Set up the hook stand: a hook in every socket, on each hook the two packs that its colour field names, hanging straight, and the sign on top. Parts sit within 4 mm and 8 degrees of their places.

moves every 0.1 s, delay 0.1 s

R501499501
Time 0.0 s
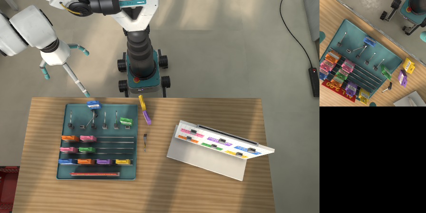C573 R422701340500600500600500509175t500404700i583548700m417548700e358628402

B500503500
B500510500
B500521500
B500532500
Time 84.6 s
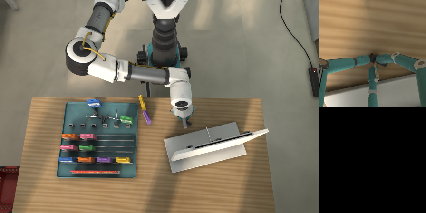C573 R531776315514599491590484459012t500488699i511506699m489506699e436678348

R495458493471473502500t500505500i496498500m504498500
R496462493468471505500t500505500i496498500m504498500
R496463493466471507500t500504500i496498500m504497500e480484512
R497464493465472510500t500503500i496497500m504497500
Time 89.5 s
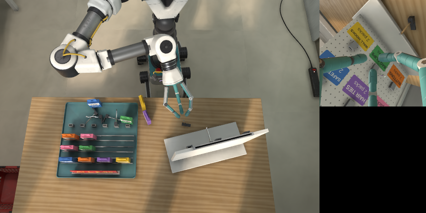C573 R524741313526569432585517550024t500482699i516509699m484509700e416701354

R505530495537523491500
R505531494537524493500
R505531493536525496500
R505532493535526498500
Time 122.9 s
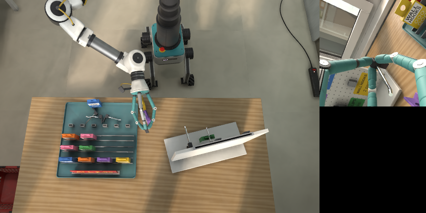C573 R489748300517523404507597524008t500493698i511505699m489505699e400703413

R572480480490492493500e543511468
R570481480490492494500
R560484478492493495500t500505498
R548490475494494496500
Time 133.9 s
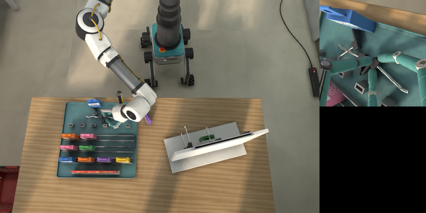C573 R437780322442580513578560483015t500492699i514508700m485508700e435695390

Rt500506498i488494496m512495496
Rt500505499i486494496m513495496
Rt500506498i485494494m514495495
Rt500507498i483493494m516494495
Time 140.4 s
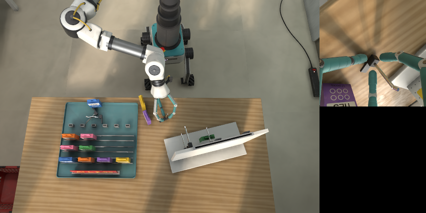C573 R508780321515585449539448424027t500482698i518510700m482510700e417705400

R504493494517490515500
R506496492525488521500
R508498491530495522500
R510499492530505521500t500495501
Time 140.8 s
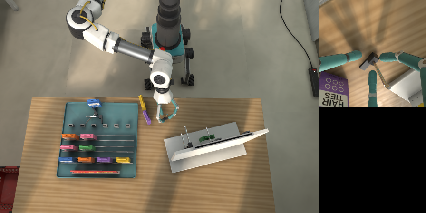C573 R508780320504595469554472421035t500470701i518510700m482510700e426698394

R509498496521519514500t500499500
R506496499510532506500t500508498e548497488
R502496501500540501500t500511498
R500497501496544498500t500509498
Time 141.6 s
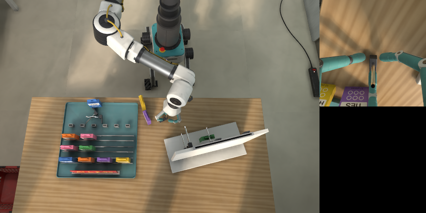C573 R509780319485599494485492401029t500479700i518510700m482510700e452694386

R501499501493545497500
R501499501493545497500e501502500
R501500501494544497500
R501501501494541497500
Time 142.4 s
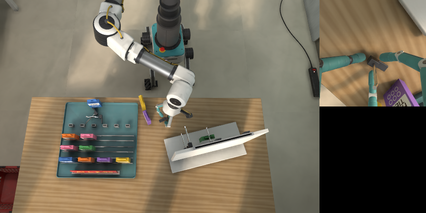C573 R509781319486599494412485455029t500479700i518510700m482510700e452696386

hold
R500499501500501500500
hold
hold
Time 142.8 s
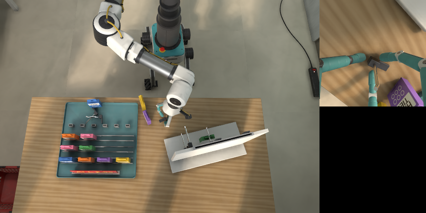C573 R509781319486599494410485460029t500479699i518510700m482510700e452695386

Rt500504500i496497500m504498500
Rt500505500i495497500
Rt500505500i495497500m504497500
Rt500505500i495497500m504497500
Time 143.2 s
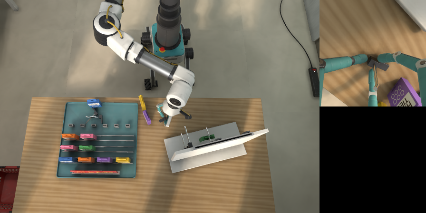C573 R509781319486599494410485460020t500483699i514508700m485509700e452695386

Rt500505500i495497500m504497500
Rt500505500i499500500m505498500
Rt500503499i494497498m506497498
Rt500507496i487493494m513494494
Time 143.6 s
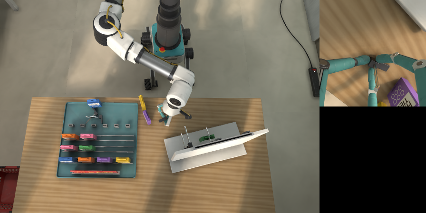C573 R509781319486599494410485460013t500488700i512507700m488507700e452695386

Rt500511495i480489491m518491492
hold
Ri481492492
Ri481494492m518492493
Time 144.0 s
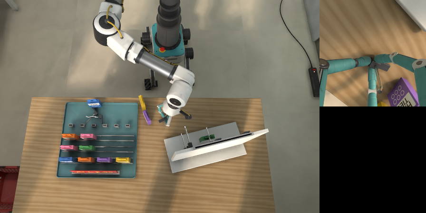C573 R509781319486599494410485460009t500491698i510504699m489505699e452695386

hold
Ri480494493
hold
hold
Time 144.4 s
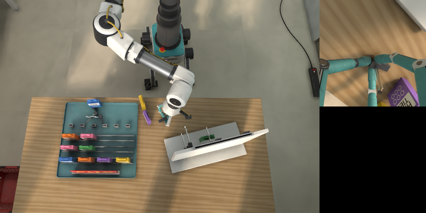C573 R509781319486599494410485460009t500491698i510504699m489505699e452695386

R501487502
R502475501499498501500
R505464500496489502500t500508497i480495492m519493492
R508460500493478503500
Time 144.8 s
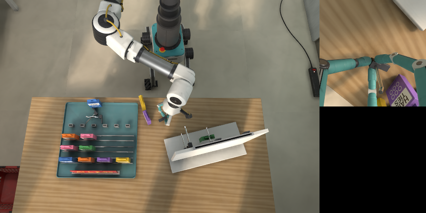C573 R509777319486599494410484459009t500491698i510504699m489505699e451694386

R512464499491467505500e490479504
R513469498489460506500
R515474497488457508500t500507498i480495492m519494492
R515476497488457510500
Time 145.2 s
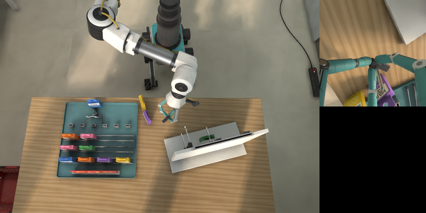C573 R513765317486596477432474431009t500491697i510505699m489505699e448687387

R515476497488458512500e491487504
R516476497487459514500e495485503
R515477497487460517500e496486503
R515477497486460519500t500505498i480495492m520494492e497486503
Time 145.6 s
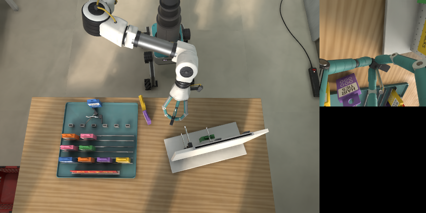C573 R518757314489590457477456413009t500492698i510505699m488506699e445682388

R515478497485461521500e498486503
R515477496485462522500e496486504
R515478497484464523500t500505499i479496492m520494493e497486504
R514478496484465524500e497486504
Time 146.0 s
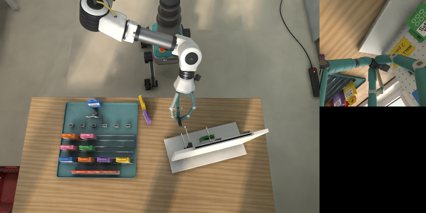C573 R523749311492578438529442424009t500491697i510505699m489506699e444677389

R515478496484466526500e500484504
R515477496483468528500e503483504
R515477496483470530500m520495492
R515477495482471531500
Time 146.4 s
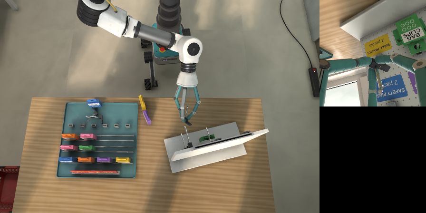C573 R528740308498561421575449459009t500492698i510506699m488506699e445670391

R515478496482473532500t500504499
R515479495481475533500
R515479495480478535500e507506496
R515479495479480536500e502519494
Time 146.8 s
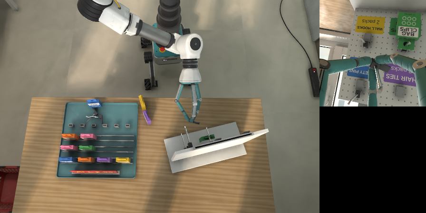C573 R533731305504543410597478494009t500491698i510506699m488506699e449665391

R514480494479482536500e497529492
R513479493478483536500i478496492e498523494
R514478494477485537500e501523494
R515478495477486538500m521495493e499523495
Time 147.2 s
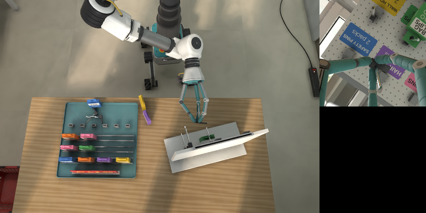C573 R538725303509525404598516513009t500491698i510506699m488506699e448672390

R515480494477488538500t500503499i479496492e499524495
R514479493476490538500e500520496
R514478493475493538500m521495492e502520496
R515478494474495539500e506524495
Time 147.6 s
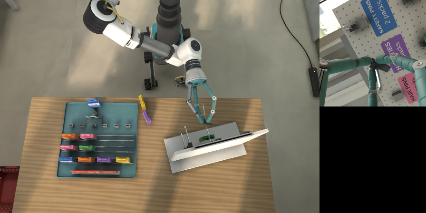C573 R543716300516504401578561515009t500491698i510506699m488507699e449679388

R515479493474498538500e506520496
R515480492474500537500e508520496
R515483488475501534500m521496492e507520497
R515488484479501529500e510517497
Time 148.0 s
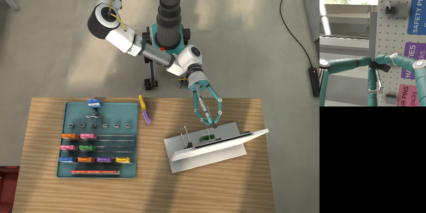C573 R548708297521483404543590494009t500491698i510506699m488507699e451685386

R512494478486501519500
R509499477493500510500m521495492
R506502483
hold
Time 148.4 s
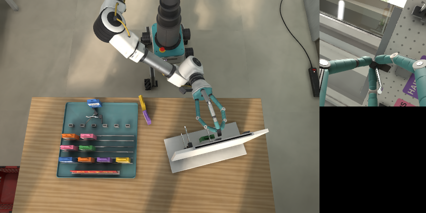C573 R552706290525473407523595479009t500491698i510506699m489507699e455689385

R501500498
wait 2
R501499501
R501501500501500499500
R501503498502501499500
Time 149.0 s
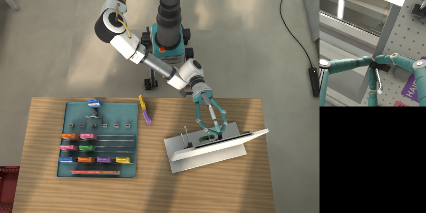C573 R552706288525474407523595479009t500491698i510506699m489507699e456690385

R501504498503501499500
R501504499
R501502501
R500501503
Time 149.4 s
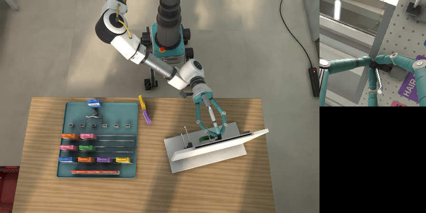C573 R552708287524476406524595482009t500491698i510506699m489507699e457691385

R500500503
R499500503
R500499502502500501500t500502499
R501497501505501504500
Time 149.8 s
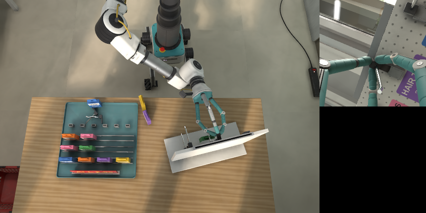C573 R552709288524476406524595482009t500491698i510506699m489507699e456691385

R503494500509502508500
R504493499512503511500
R505493498515503512500e502470503
R506493496516502513500e503468504
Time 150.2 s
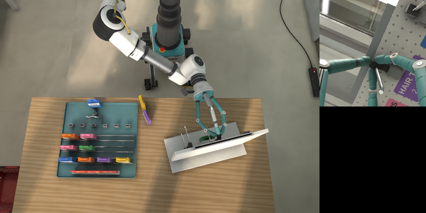C573 R552708287523488403515599491010t500491698i510506699m489507699e455687386

R506494496516501513500e505466505
R506495496515501512500
R505497497513501509500
R504500498510500507500
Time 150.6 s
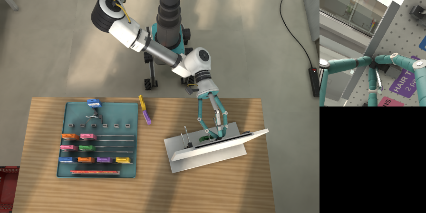C573 R554708285522509403501600509010t500491698i510506699m489507699e457675387

R503503499506500504500
R501505500
R501505501
R501505502
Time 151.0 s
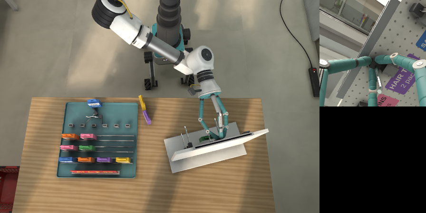C573 R554710284521517404496599516010t500491698i510506699m489507699e458671388

R501505502499500499500
R501505502498500499500
hold
hold
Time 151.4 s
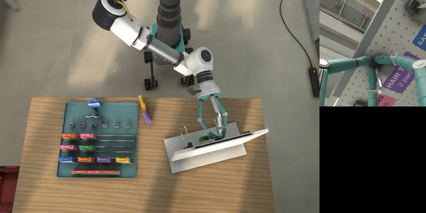C573 R554712285521516404497599515010t500491698i510506699m489507699e458673388

hold
Ri482495493m518495493
Rt500501500i492498498m508498498
Rt500499500i500501500m499500500
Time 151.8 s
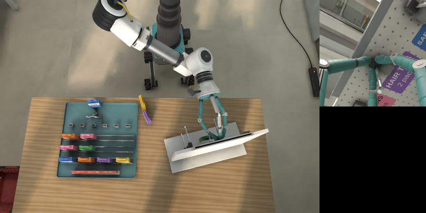C573 R554713285521515403497599515010t500491698i510505699m489507699e459674387

Rt500499500i501501500m499501500
Rt500498500i501501500m499501500
Rt500497500i501501500m499501500
Rm498501500
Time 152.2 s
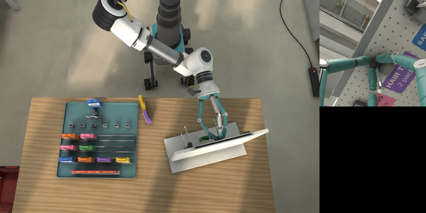C573 R554713285521515404497599515014t500489698i512506700m486508699e459674387

hold
Rm500500499
Rt500499500i501501499
Rt500497501i502501500m501500500
Rm500500501
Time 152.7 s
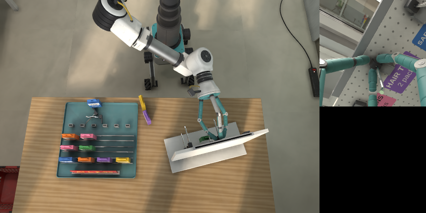C573 R554712285521515404497599515017t500487698i513507699m486508699e459674387

Rt500498501i501501500
Rt500499500
Rt500499500
R500496504t500495500i504502500m496502500
R498491511t500490500i508505500m491505500
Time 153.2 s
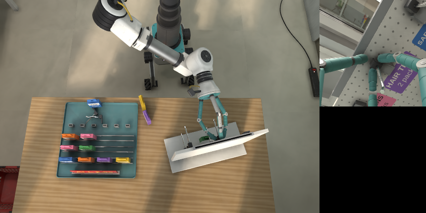C573 R554712285521515404497599515021t500483699i515508699m486508700e459674387

R493482521501500500500t500485500i512507500m487507500
R483473531505501499500t500484500i514508500m486508500
R469466536511502498500t500484500i515508500m486508500e462462519
R452464535518504496500i510506500e451456527
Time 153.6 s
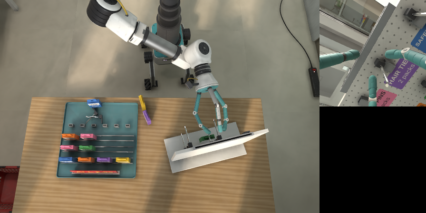C573 R551707291521518404498598518056t500465699i529517699m470517700e454670389

R440468532523506494500e443458533
R434475530526507492500e441464537
R432484530526509490500
R431492530525511489500
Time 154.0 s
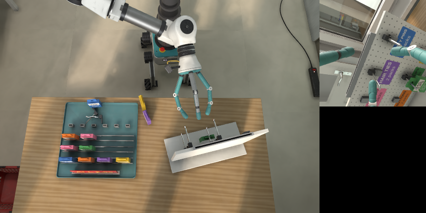C573 R530698302517540410507590542072t500457699i537521699m463521700e436655399

R431500530524512488500
R431507528522514488500e450500533
R431512528520515487500e452506533
R432517528519516488500e454511532
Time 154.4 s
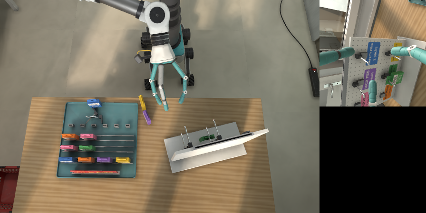C573 R506700313513561422527574562072t500457699i537521699m463521700e418652412

R433522528518516488500e455518531
R435526527516516489500e457521531
R437530526514516489500e459525531
R438533526513516490500
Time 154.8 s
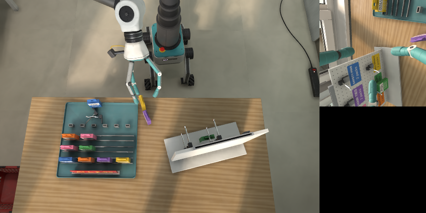C573 R483709323510573433548555568072t500457699i537521699m463521700e402656423

R439536526512516491500
R439539525511516492500
R441541525509515492500
R442542525507514493500
